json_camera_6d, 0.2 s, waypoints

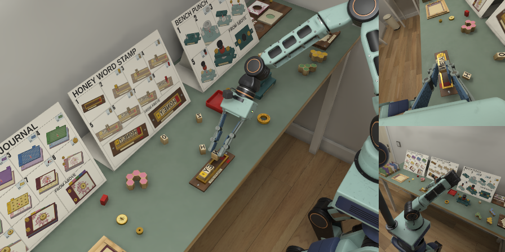R 91 70 1444, -44 90 8, -81 -43 41, 23. Base. Camera 1175, 1 -69 -72
{"arm": {"position": [0.091, 0.070, 1.444], "rotation": [-0.397, -0.114, -0.911, -0.807, -0.429, 0.405], "gripper": 0.023}, "base": [0.000, 0.000, 0.000]}

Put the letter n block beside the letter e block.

{"arm": {"position": [0.090, 0.075, 1.446], "rotation": [-0.398, -0.101, -0.912, -0.813, -0.423, 0.402], "gripper": 0.013}, "base": [0.000, 0.000, 0.000]}
